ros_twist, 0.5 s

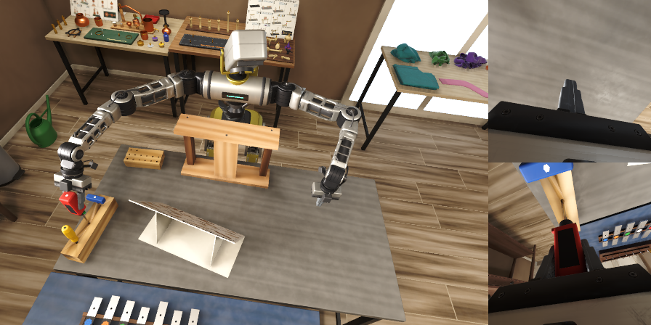R 635 -530 985, 49 -6 -87, 13 99 1, 42. L 450 420 911, 0 0 -100, 0 100 0, 0. Base. Camera 1091 77 1921, -63 0 -78, -10 99 8

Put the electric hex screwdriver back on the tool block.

right_twist: {linear: {x: 0.001, y: 0.000, z: -0.017}, angular: {x: 0.00, y: 0.00, z: 0.00}}
right_gripper: {position: 0.032}
left_twist: {linear: {x: 0.000, y: 0.000, z: 0.000}, angular: {x: 0.00, y: 0.00, z: 0.00}}
left_gripper: {position: 0.000}
cmd_vel: {linear: {x: 0.000, y: 0.000}, angular: {z: 0.000}}
